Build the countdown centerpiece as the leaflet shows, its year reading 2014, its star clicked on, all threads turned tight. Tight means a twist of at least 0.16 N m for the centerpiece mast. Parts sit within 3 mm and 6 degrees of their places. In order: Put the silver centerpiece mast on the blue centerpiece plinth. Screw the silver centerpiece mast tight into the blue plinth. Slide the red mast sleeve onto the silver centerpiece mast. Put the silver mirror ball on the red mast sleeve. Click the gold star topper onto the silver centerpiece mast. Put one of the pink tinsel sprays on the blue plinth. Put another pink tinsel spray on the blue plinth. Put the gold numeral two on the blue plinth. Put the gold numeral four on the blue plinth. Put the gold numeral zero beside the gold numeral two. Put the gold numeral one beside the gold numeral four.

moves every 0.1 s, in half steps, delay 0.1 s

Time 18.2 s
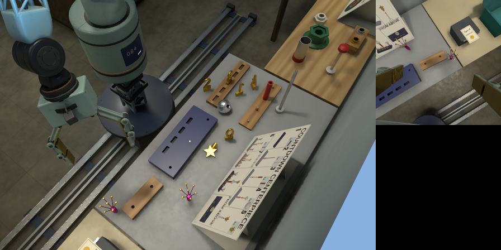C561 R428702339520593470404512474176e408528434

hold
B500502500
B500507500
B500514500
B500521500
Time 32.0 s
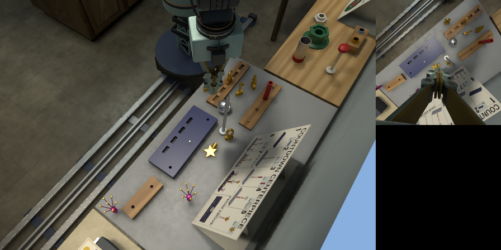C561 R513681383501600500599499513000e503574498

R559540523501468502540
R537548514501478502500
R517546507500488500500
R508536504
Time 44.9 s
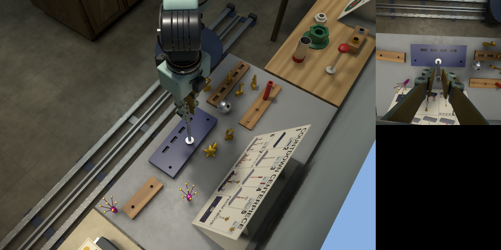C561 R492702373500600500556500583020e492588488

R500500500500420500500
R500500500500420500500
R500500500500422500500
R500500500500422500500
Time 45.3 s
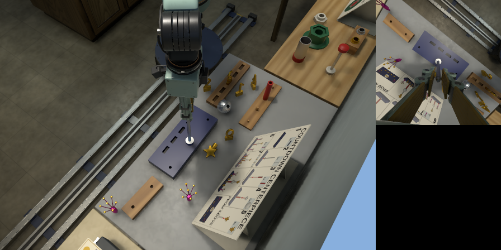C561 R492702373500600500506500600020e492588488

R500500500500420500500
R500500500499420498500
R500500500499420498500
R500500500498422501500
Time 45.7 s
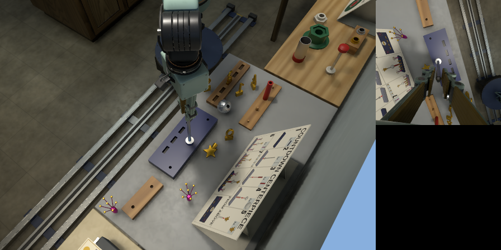C561 R492702373501600500449500586020e492588488

R500500500498422501500
R500500500500420500500
R500500500500438500500
R500500500500470500500
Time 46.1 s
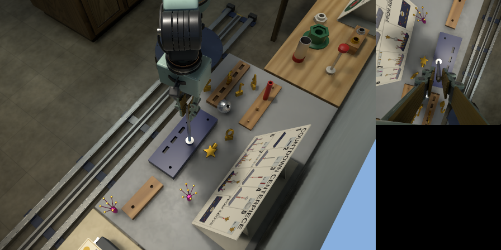C561 R492702373500600500409500541020e492588488

hold
hold
hold
R500500500500502500488
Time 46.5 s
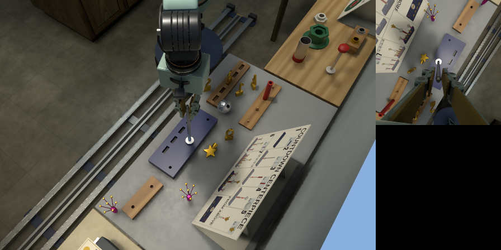C561 R492702373500600500404500529020e492588488

hold
hold
hold
hold
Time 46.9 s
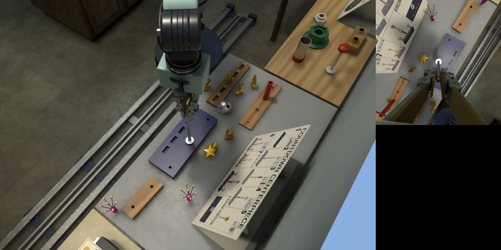C561 R492702373501600500404500530011e492588488

hold
R500500500500518500500
R500500500500550500500
R500500500500572500500
R500500500500578500500
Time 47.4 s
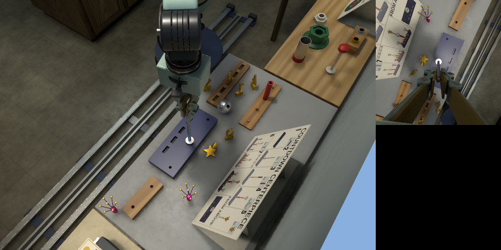C561 R492702373501600500411501546011e492588488

R500500500500580500500
R500500500500580500500
R500500500502580499500
R500500500502578499500
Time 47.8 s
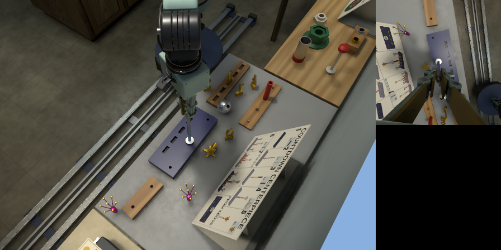C561 R492702373500600500453501588011e492588488

R500500500500578500500
R500500500500580500500
R500500500500580500500
R500500500500580500500
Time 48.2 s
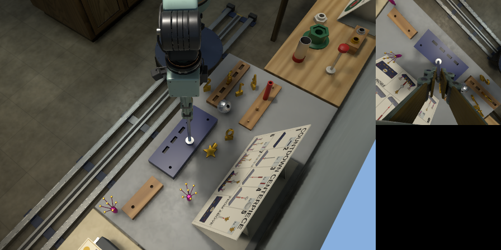C561 R492702373501600500511500599011e492588488

R500500500500580500500
R500500500502578499500
R500500500502578499500
R500500500500580500500
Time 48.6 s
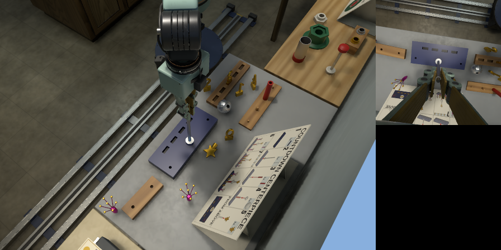C561 R492702373501600500571500571011e492588488

R500500500500580500500
R500500500500580500500
R500500500502580499500
R500500500502578499500
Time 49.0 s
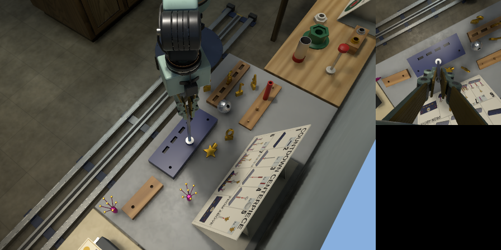C561 R492702373500600500598500518011e492588488

R500500500500578500500
R500500500500580500500
R500500500500580500500
R500500500500580500500
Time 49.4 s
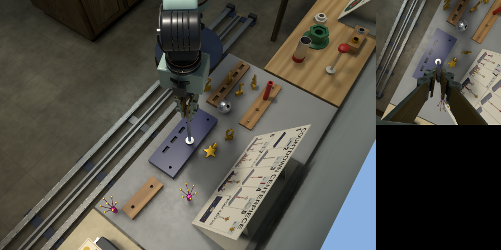C561 R492702373501600500594499466011e492588488

R500500500500580500500
R502500499500580500500
R502500499502580499500
R500500500502578499500
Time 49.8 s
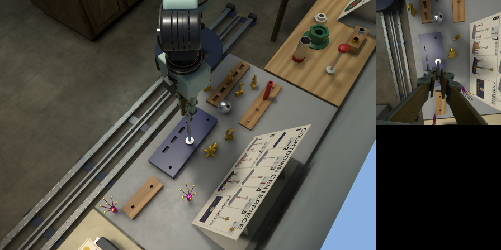C561 R492703373500600500558500418011e492588488

R500500500500578500500
R500500500500580500500
R500500500500580500500
R500500500500580500500
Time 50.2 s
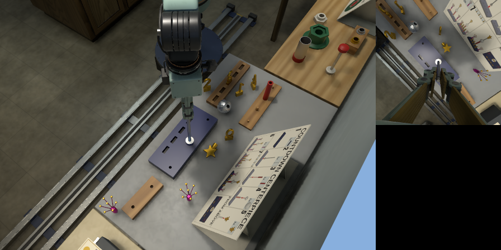C561 R492703373500600500501500400011e492588488

R500500500500580500500
R502500499500580500500
R500500500500578500500
R500500500500578500500
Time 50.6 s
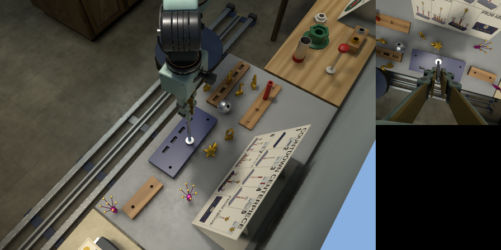C561 R492703373500600500444500417011e492588488

R500500500500580500500
R502500499500580500500
R500500500500556500500
R500500500
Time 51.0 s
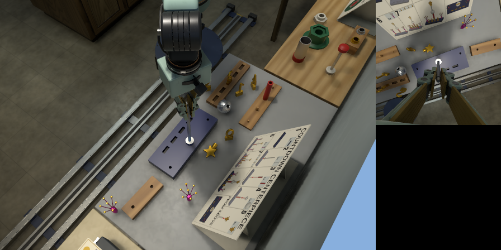C561 R492703373500600500407500463011e492588488

R500500500500504500500
hold
hold
R500500500500500500510
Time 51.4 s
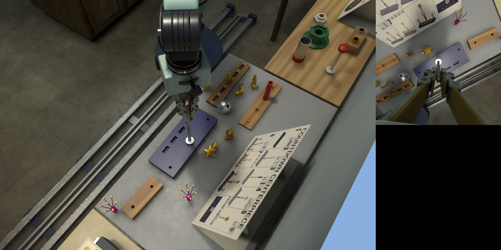C561 R492703373500600500404500473011e492588488

R500500500500500500509
hold
hold
R500500500500498500500
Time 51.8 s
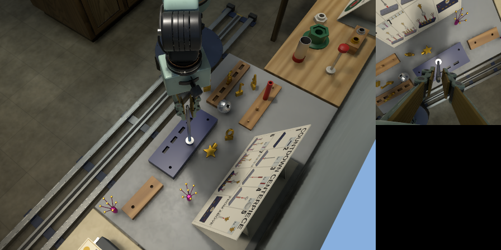C561 R492703373500600500404500473021e492588488

R500500500500476500500
R500500500500444500500
R500500500500424500500
R500500500500420500500
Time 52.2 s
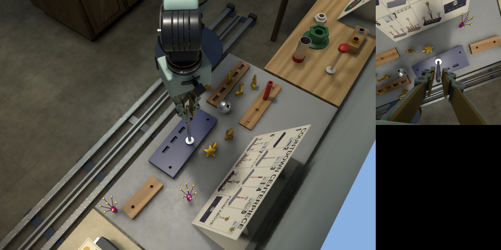C561 R492703373500600500411500454020e492588488

R500500500500420500500
R500500500500420500500
R500500500500420500500
R500500500500422500500
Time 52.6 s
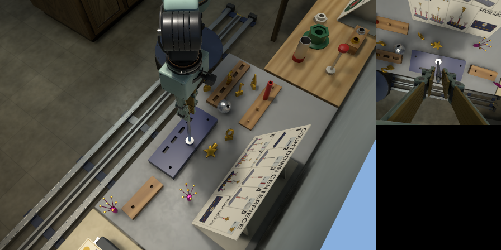C561 R492703373500600500453500412020e492588488

R500500500500422500500
R500500500500420500500
R500500500500420500500
R500500500500422500500
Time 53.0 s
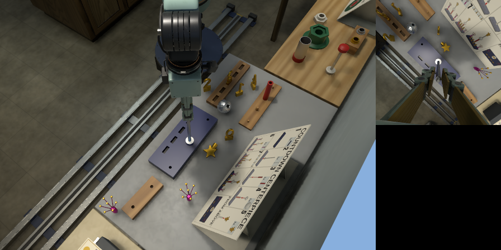C561 R492703373500600500512500401020e492588488

R500500500500422500500
R500500500500420500500
R500500500500420500500
R500500500500420500500
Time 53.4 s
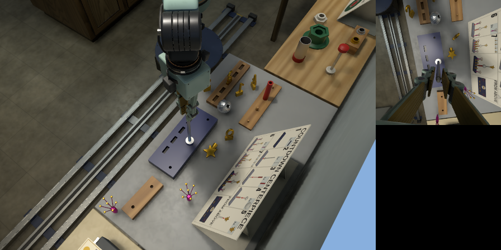C561 R492703373500600500572500430020e492588488

R500500500500422500500
R500500500500422500500
R500500500500420500500
R500500500500420500500
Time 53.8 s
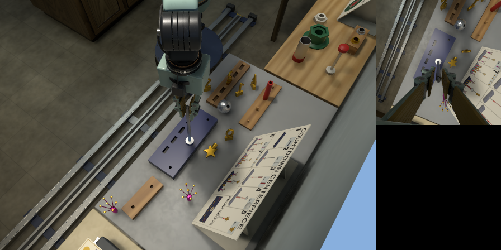C561 R492703373500600500597500475020e492588488

R500500500500420500500
R500500500500422500500
R500500500500422500500
R500500500500420500500
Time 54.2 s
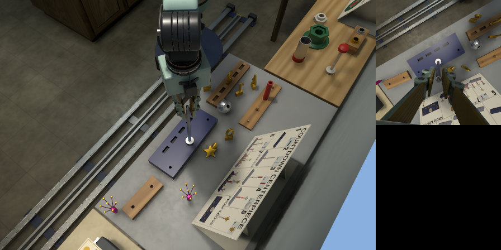C561 R492703373500600500594500535020e492588488

R500502500500420500500
R500502500500420500500
R502500499500422500500
R502498499499422498500
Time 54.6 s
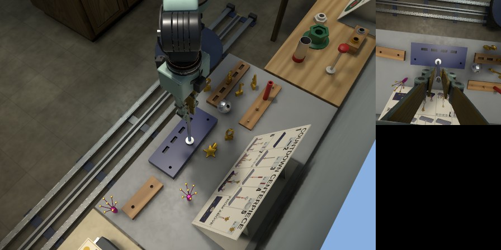C561 R492703373500600500557499582020e492589487

R500500500497420499500
R498500501498420501500
R500500500500422500500
R500500500500422500500
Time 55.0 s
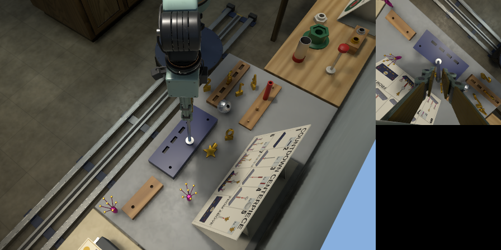C561 R492703373501600500500500600020e492588488

R498500501500420500500
R500498500500420500500
R502500499500422500500
R500502500500422500500
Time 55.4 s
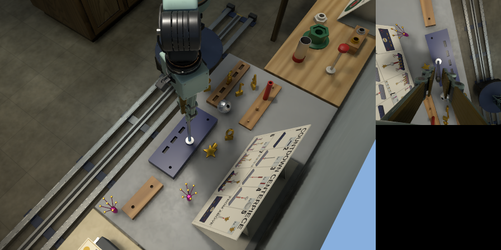C561 R492702373501600500443500582020e492588488

R500500500498420501500
R500500500500424500500
R501500502500452500500
R500500500500482500500
